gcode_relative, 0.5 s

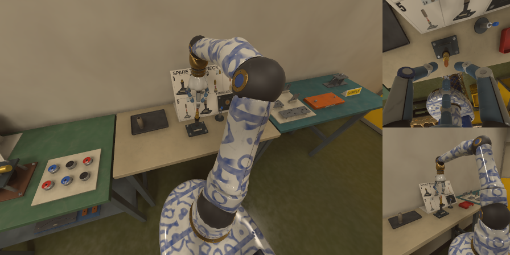R 479 -190 214, -1 -1 -100, -85 -52 1, 39, tips 0 -28 147, 24 14 147, -24 14 147. Base. Camera 7 113 677, 56 -32 -76, -49 -87 0

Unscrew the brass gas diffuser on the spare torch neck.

G91 G1 X-0.9 Y0.3 Z-21.2 A0.0 B0.0 C0.0 S28.8
M100 (thumb) 0.0 4.5 -1.3
M100 (index) -7.3 -4.1 -2.1
M100 (middle) 6.2 -4.2 -2.1
